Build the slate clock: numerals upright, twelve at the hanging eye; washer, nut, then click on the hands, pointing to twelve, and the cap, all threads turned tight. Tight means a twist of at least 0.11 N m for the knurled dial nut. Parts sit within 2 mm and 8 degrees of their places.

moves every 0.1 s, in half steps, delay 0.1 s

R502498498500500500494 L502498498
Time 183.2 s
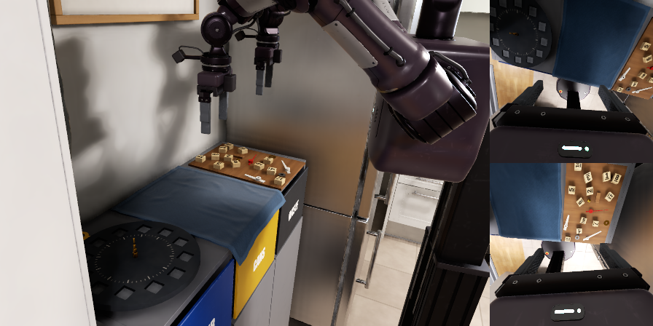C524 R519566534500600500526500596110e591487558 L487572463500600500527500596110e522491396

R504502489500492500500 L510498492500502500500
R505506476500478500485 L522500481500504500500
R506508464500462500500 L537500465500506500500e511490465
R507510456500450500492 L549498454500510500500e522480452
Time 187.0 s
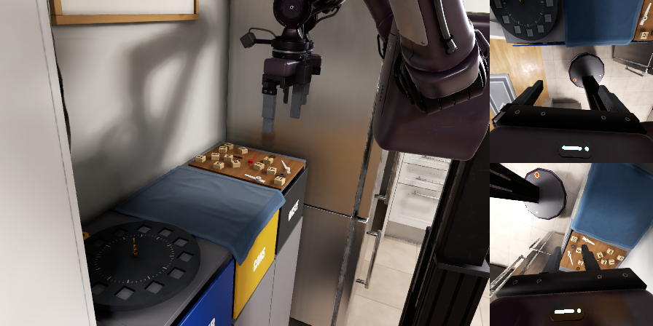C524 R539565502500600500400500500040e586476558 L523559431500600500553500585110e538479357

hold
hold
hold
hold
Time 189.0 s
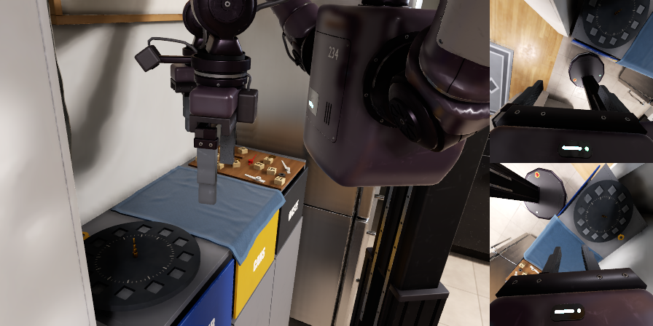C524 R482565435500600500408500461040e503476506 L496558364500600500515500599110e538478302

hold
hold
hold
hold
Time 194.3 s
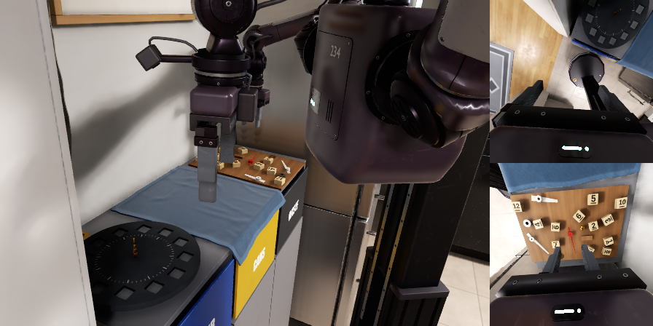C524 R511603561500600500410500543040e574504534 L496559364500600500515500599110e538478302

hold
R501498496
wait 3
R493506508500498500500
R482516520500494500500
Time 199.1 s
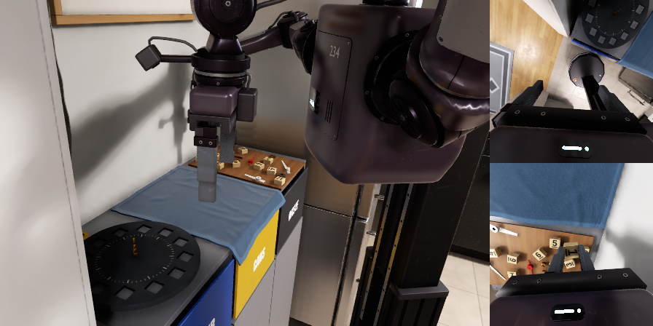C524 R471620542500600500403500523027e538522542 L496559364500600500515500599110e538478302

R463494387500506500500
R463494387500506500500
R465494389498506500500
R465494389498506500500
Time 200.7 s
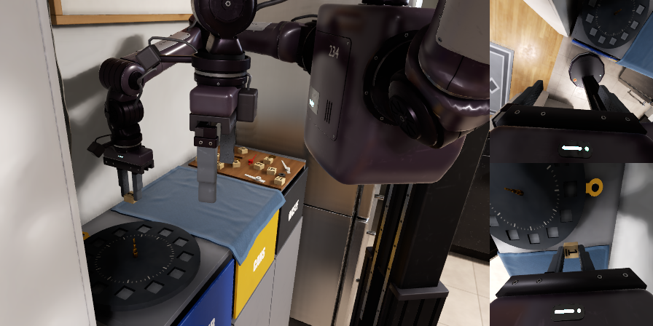C524 R437617447500600500409500541027e479521501 L496559363500600500515500599110e538478302

R487538458
R496538480500502502500
R501532496
R502518502
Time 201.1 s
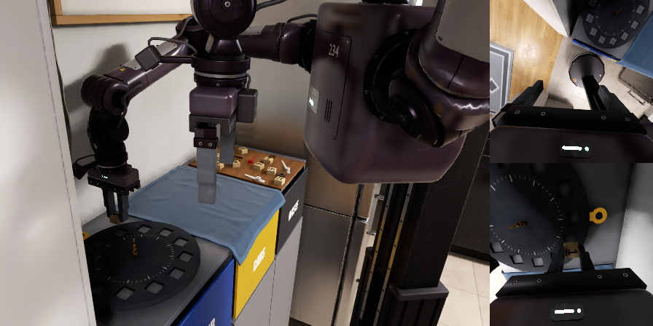C524 R433625436500600500410500543027e474527489 L496559363500600500515500599110e538478302

hold
R502500502
hold
hold
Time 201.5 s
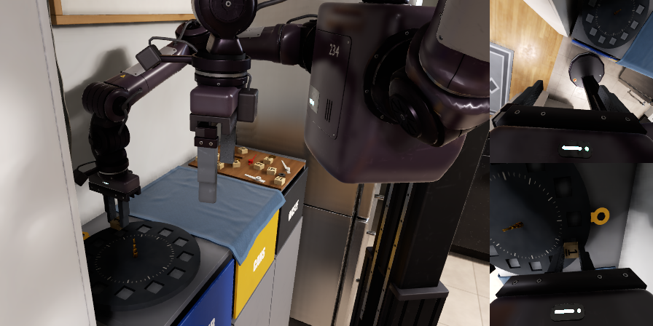C524 R433627436500600500410500543027e474527489 L496559363500600500515500599110e538478302

hold
hold
R503498503
hold
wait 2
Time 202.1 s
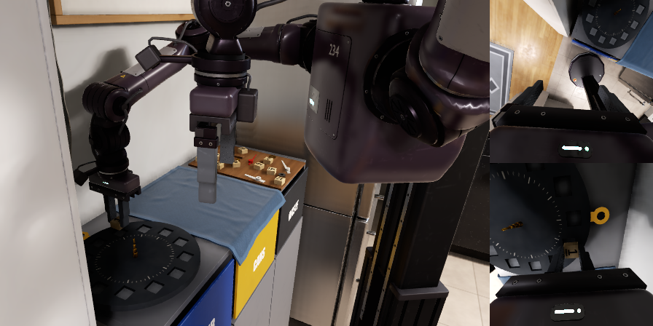C524 R433627436500600500410500543027e474527490 L496559364500600500515500599110e538478302

R505498495
R507500492500498500500
R505508495
R504514499
R502516502
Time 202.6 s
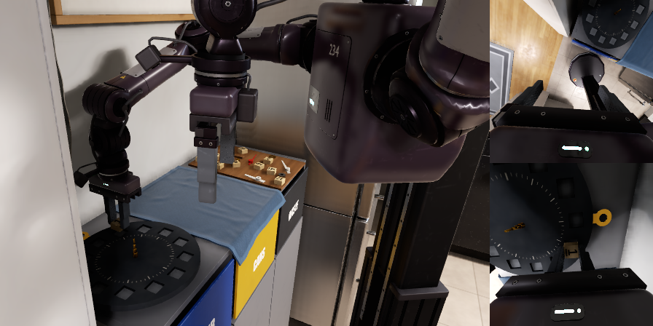C524 R434628435500600500409500542027e474528489 L496559363500600500515500599110e538478302

R502514502
R502512500
R502508500
R502504502
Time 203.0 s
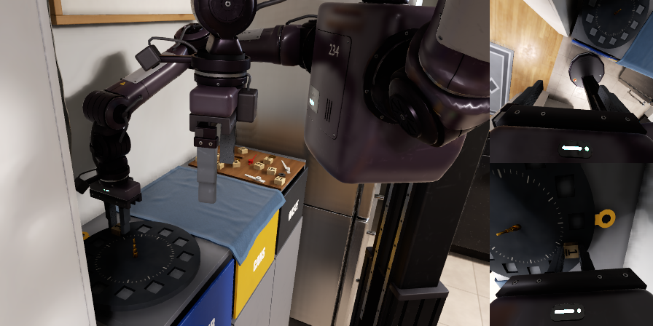C524 R433632435500600500409500542027e474530488 L496559364500600500515500599110e538478302

hold
hold
hold
R502500502500500500510
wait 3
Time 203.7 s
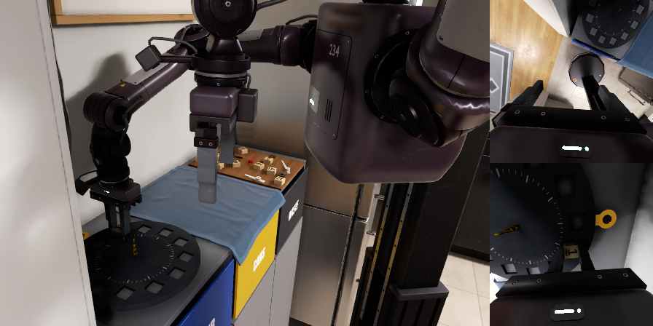C524 R433632435500600500409500542027e474530488 L496559363500600500515500599110e538478302

hold
hold
R502490500
R502474500
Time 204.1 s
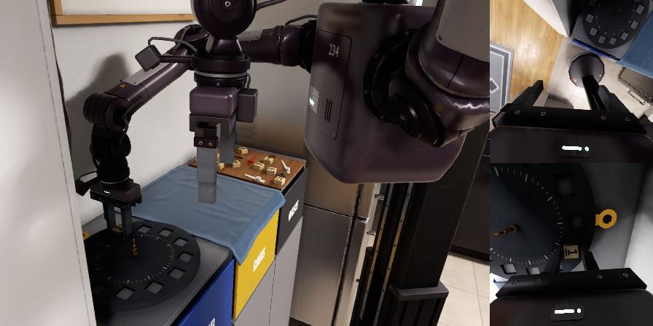C524 R433632435500600500409500542037e474530488 L496559363500600500515500599110e538478302

R505456505500496500500
R509444514500490500500e502466518
R518446537500482500500e512460536
R534458568500472500500
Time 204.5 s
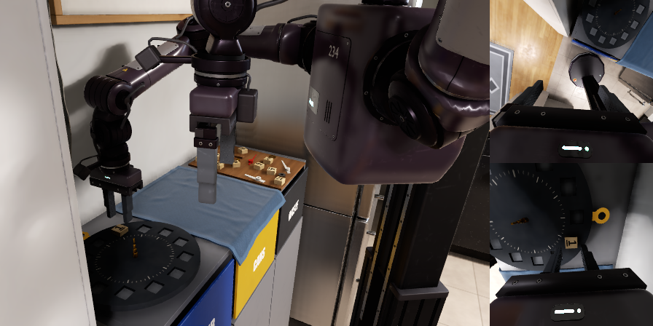C524 R435621439500600500406500535037e476523494 L496559363500600500515500599110e539478302

R543474591500466500500
R548490604500462500500
R551500608500460498500
R551504610500460498500
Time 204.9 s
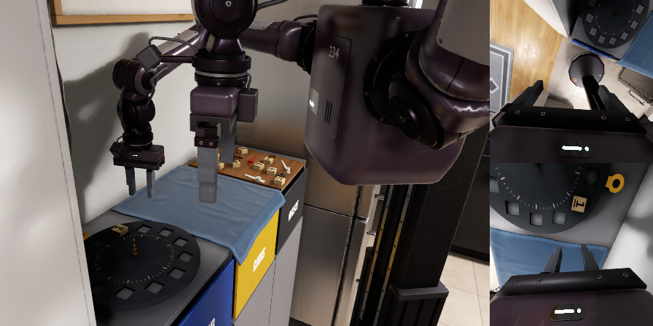C524 R445618461500600500400500507037e487520514 L496559364500600500515500599110e538478302

R551504608500460500503
R550502606502460500500
R552504605502460500500e581502562
R550504606500460500500e586506555
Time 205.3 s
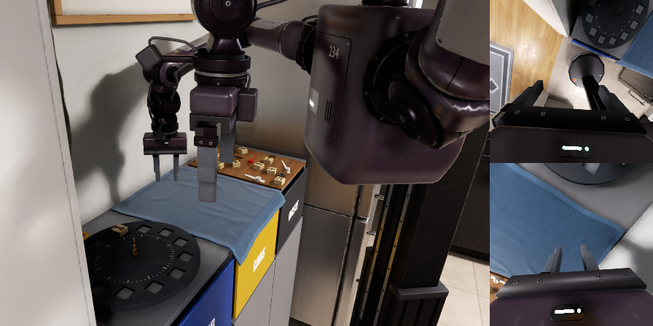C524 R456619485500600500403500476037e506520531 L496559364500600500515500599110e538478302

R550504606500458500500
R551504608500458500500
R552504605502460500500
R550502604502460500500
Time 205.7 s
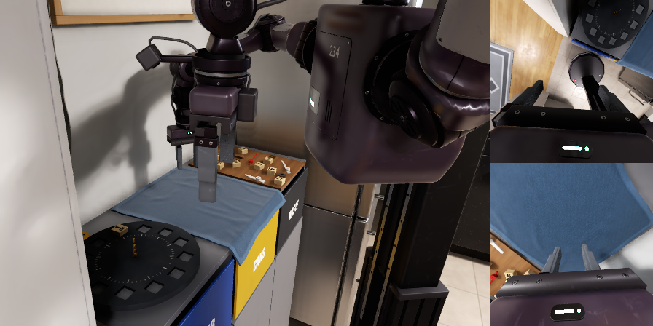C524 R467620509500600500415500447040e528525541 L496559364500600500515500599110e538478302

R550502606500458500500
R550504606500458500500
R550506604502460500500e564502504
R546508596502462500500e547500500
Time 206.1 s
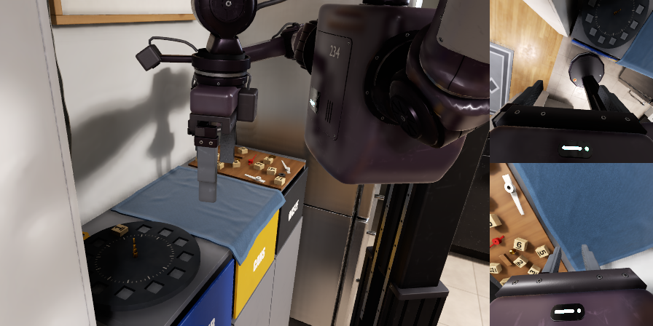C524 R478621533500600499436500424040e547529543 L496559364500600500515500599110e538478302

R541516583502468500500e534502498
R531524565500474502500
R522532542500482500500
R510534518502490500500
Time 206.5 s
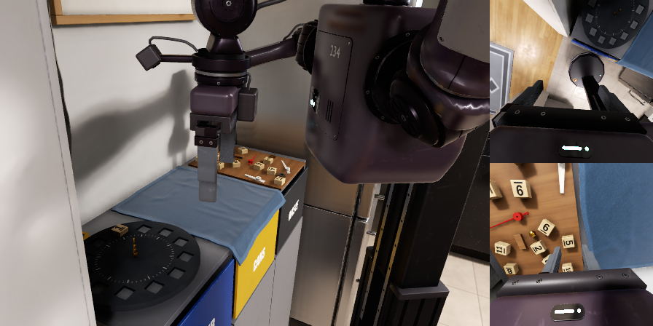C524 R485627548500600499452500412040e552529543 L496559364500600500515500599110e538478302

R504526501
hold
hold
hold
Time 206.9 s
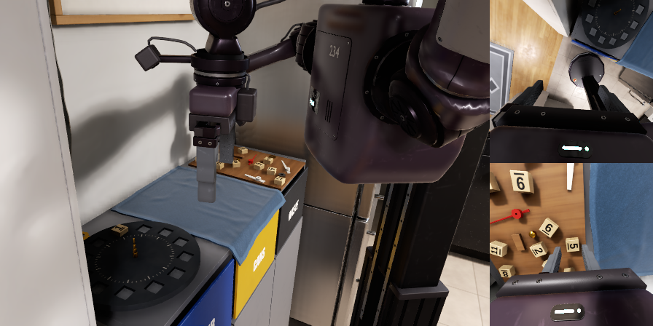C524 R485631548500600500454500411040e551528543 L496559364500600500515500599110e538478302

R502498500
R500498498500498500500
R499498496500496500500
R501504494
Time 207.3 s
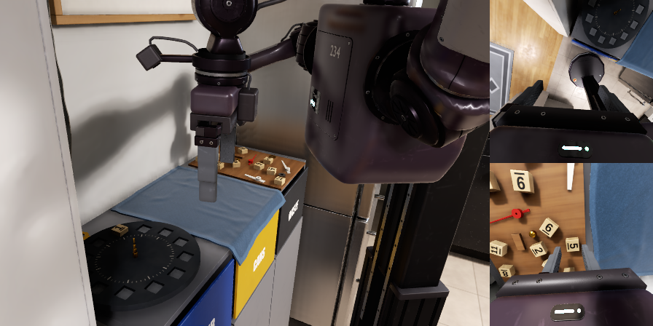C524 R485631548500600500455500411040e551528543 L496559364500600500515500599110e538478302

R501516496
R503522497
R502518500
R502512500
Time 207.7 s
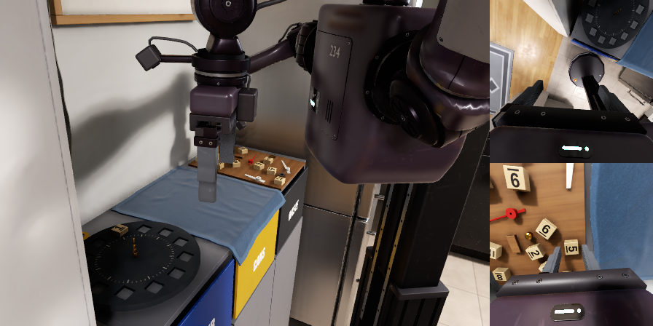C524 R485635548501600500455500411040e548528543 L496559364500600500515500599110e538478302

R502508498
R503506497
hold
R502500498500500500477
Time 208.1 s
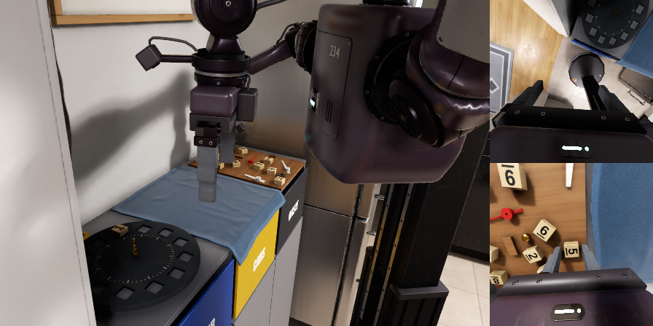C524 R485637548500600500455500411040e547528543 L496559364500600500515500599110e538478302

hold
hold
hold
hold
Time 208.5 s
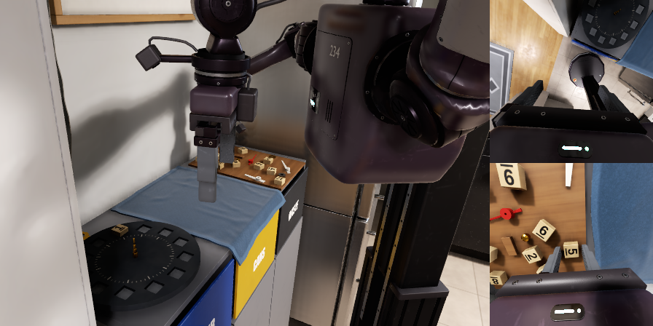C524 R485637548501600500455500411028e547528543 L496559364500600500515500599110e538478302

hold
hold
hold
R502490500
R502474500
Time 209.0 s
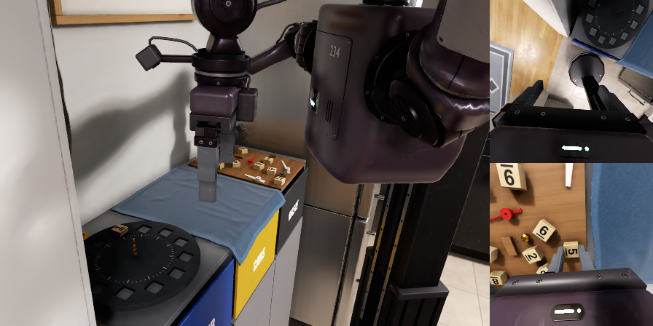C524 R485636548501600500455500411027e547528543 L496559364500600500515500599110e538478302

R501456494
R498442484500504502500
R491442461500514500500
R478450429500524500500e488506501
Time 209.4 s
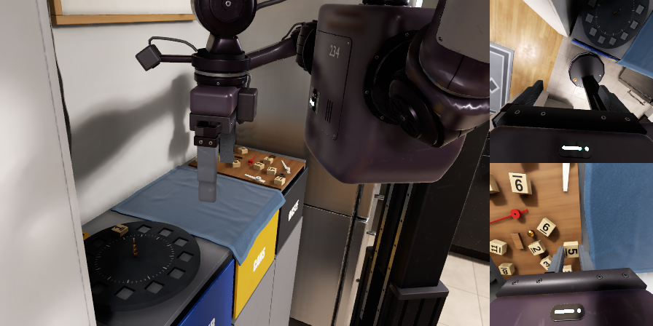C524 R484625544500600500451500413027e552528543 L496559364500600500515500599110e538478302

R467466405500532500500e466504502
R464480391500536498500e443498500
R462490385500538498500
R462492385500538500500
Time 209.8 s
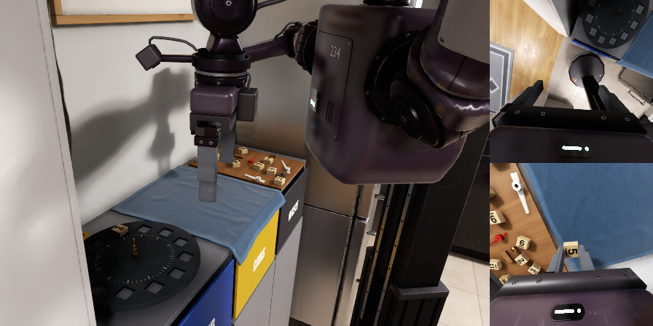C524 R476620524500600500432501426027e545528543 L496559364500600500515500599110e538478302

R464494385498538500500
R465492387498538500500
R467492387500538500500
R470492384500540500500
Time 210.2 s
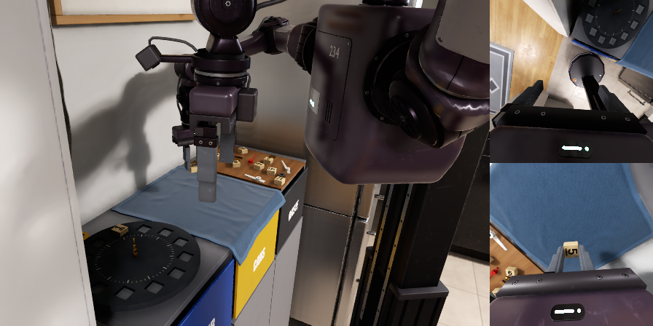C524 R467619496500600500412501452027e520524538 L496559364500600500515500599110e538478302

R476494380500540502500e401486452
R486494380500538502500e406486445
R498492380498538500500e412494437
R510492379498538500500e420500434
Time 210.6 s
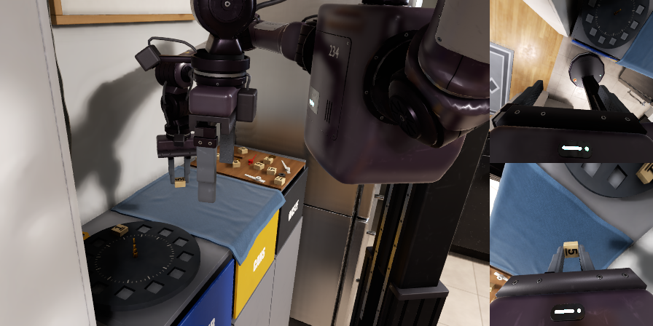C524 R463618469500600500402500480027e500522527 L496559364500600500515500599110e538479302

R519492381500538500500e422500427
R527492383500540500500e430504423
R534494384498540500500e433490412
R534494384498538500500e438488405 Le497496503
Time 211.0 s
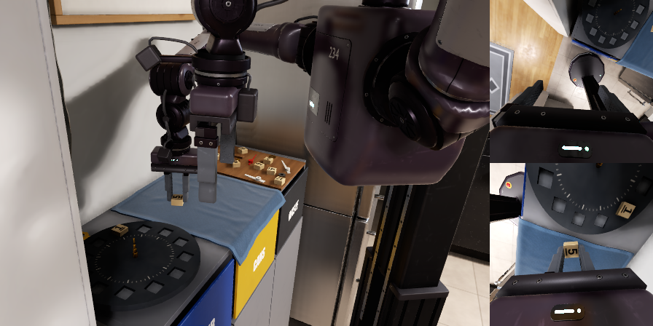C524 R468617443500600500400500510027e484521509 L496559364500600500515500599110e538478302

R533500388498538500500e447490399
R533508398500536500500e457498399
R526514414500530500500e468504413
R522532440500522500500
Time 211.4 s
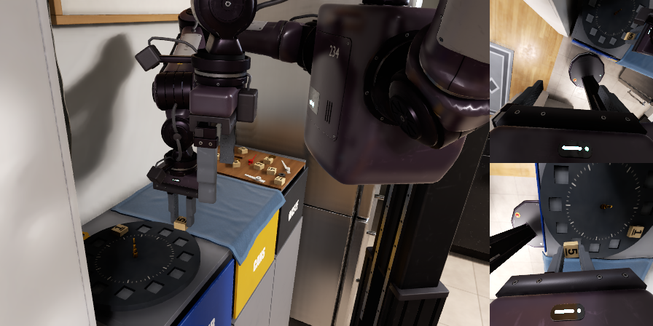C524 R474619420500600501406500535027e474521487 L496559363500600500515500599110e538478302

R513540466498514500500
R506540489498508500500
R502528502
hold
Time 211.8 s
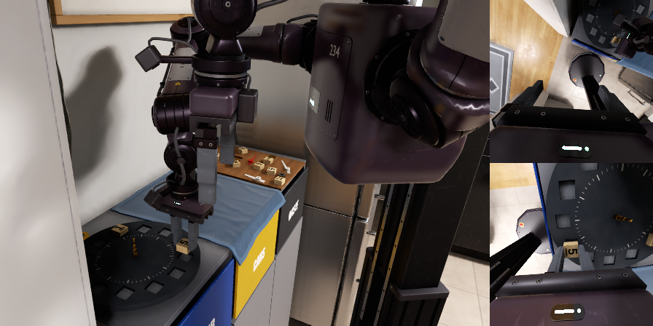C524 R476627415500600500409500542027e472527482 L496559363500600500515500599110e538478302

R500500502
hold
hold
R502508502
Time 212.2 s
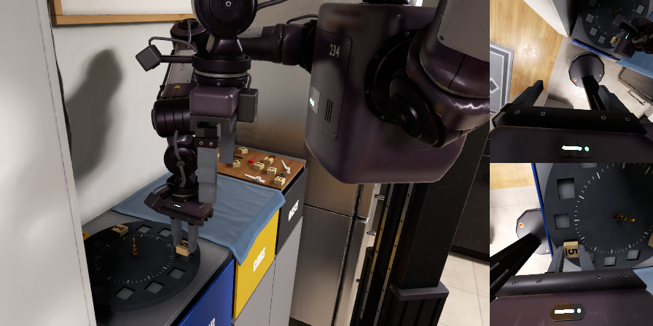C524 R475627415500600500409500542027e472527482 L496559363500600500515500599110e538478302

R502516502500502500500
R502518502
R500516502
R500512502
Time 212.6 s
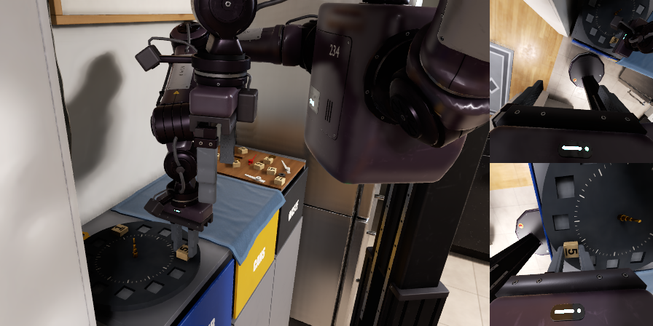C524 R475631415500600500410500543027e472529481 L496559363500600500515500599110e538478302

R502510502
hold
hold
hold
